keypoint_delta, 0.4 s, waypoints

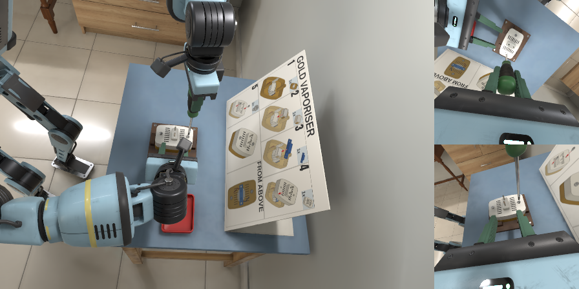R 9 665 335, 1 58 82, 100 0 -2, 42. L 45 530 396, -1 100 0, -23 0 97, 29. Camera 758, 16 87 47, 98 -18 0

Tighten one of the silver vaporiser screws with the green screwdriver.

R500500500 L500503499495499462506499534
